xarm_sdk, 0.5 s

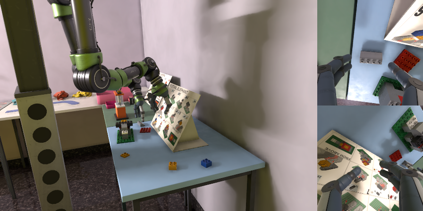R 434 -82 174, 10 20 -97, -43 89 13, 42, tips 0 -30 146, 12 29 147, -12 29 147. L 450 221 54, 0 0 -100, -12 -99 0, 84, tips 0 51 146, 12 -50 147, -12 -50 147. Base. Camera -111 -1032 492, 47 84 -26, 86 -50 -6
right.set_servo_cartesian([433.6, -82.3, 173.5, 172.1, 10.3, -155.5])
right.set_gripper_position(283)
right.move_thumb(0.0, -29.8, 145.5)
right.move_index(11.5, 29.4, 146.6)
right.move_middle(-11.5, 29.3, 146.5)
left.set_servo_cartesian([449.8, 220.9, 53.6, 180.0, -0.3, -7.0])
left.set_gripper_position(565)
left.move_thumb(0.0, 50.8, 145.6)
left.move_index(11.5, -50.1, 146.8)
left.move_middle(-11.5, -50.0, 146.8)
base.move(0.0, 0.0, 0.0)

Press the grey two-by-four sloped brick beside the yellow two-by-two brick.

right.set_servo_cartesian([433.9, -81.3, 172.9, 172.1, 10.3, -155.5])
right.set_gripper_position(284)
right.move_thumb(0.0, -29.2, 145.6)
right.move_index(11.5, 29.6, 146.5)
right.move_middle(-11.5, 29.5, 146.6)
left.set_servo_cartesian([447.7, 218.3, 31.9, 180.2, 0.2, -6.5])
left.set_gripper_position(507)
left.move_thumb(0.0, 45.8, 145.5)
left.move_index(11.5, -46.1, 146.8)
left.move_middle(-11.5, -46.0, 146.8)
